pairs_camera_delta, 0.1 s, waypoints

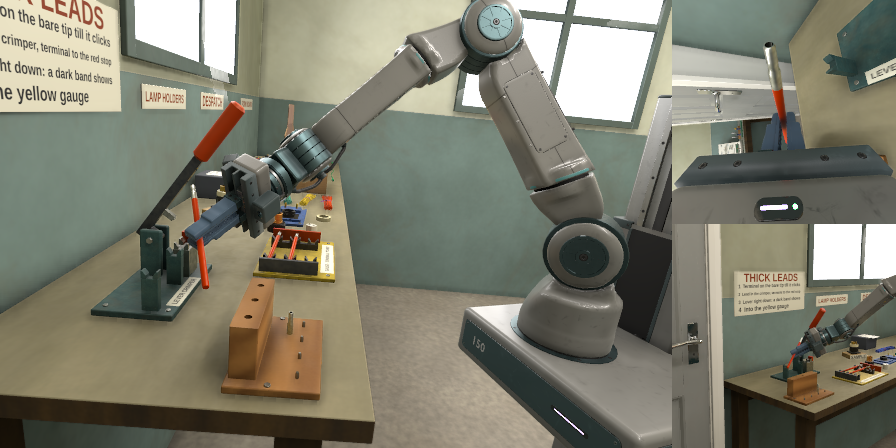R -181 15 550, -58 56 -58, -2 71 70, 7. Base. Camera 312, 10 -96 -26

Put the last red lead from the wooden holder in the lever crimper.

position x=-42 y=+7 z=+51 rotation rx=-14.2 ry=+18.6 rz=-11.9 grip=-7 | base forward=+0 left=+0 turn_left=+0.0
